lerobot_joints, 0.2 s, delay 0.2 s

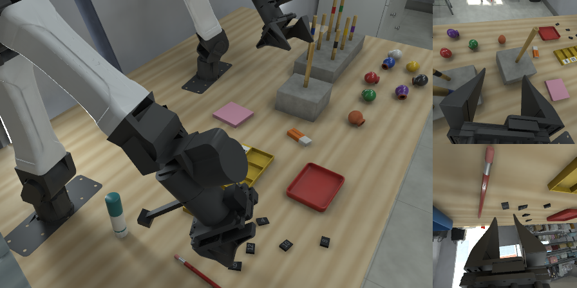R joints 6 -2 130 16 82 -12, 405 -250 41, 56 20 -80, -35 94 -1, 34. L joints -54 -22 144 49 36 100, 305 358 138, 71 -40 -58, -50 -87 -2, 75. Camera 565 -587 576, -36 68 -64, 88 48 0
{"right_j1.pos": 5.9, "right_j2.pos": -2.0, "right_j3.pos": 130.3, "right_j4.pos": 15.8, "right_j5.pos": 82.1, "right_j6.pos": -12.1, "right_grip.pos": 45, "left_j1.pos": -53.8, "left_j2.pos": -22.5, "left_j3.pos": 143.6, "left_j4.pos": 48.9, "left_j5.pos": 36.0, "left_j6.pos": 100.5, "left_grip.pos": 100}

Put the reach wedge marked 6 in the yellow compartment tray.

{"right_j1.pos": 5.5, "right_j2.pos": -0.5, "right_j3.pos": 129.6, "right_j4.pos": 15.0, "right_j5.pos": 81.8, "right_j6.pos": -9.8, "right_grip.pos": 45, "left_j1.pos": -53.8, "left_j2.pos": -22.5, "left_j3.pos": 143.6, "left_j4.pos": 48.9, "left_j5.pos": 36.0, "left_j6.pos": 100.5, "left_grip.pos": 100}
